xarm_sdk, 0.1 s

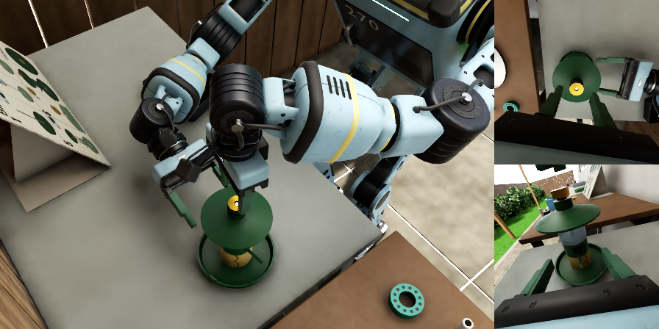R 643 50 88, 7 95 -30, 100 -7 0, 88. L 648 120 221, 0 0 -100, -27 -96 0, 50. Camera 948 444 889, -42 -42 -80, -73 68 2
right.set_servo_cartesian([642.6, 50.3, 87.5, -179.5, -72.3, 85.3])
right.set_gripper_position(680)
left.set_servo_cartesian([648.4, 119.7, 221.2, -180.0, 0.2, -15.4])
left.set_gripper_position(390)

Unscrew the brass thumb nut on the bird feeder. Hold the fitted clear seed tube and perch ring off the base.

right.set_servo_cartesian([644.1, 85.5, 84.9, -180.0, -71.7, 85.6])
left.set_servo_cartesian([647.2, 120.2, 200.1, -180.0, 0.0, -12.0])
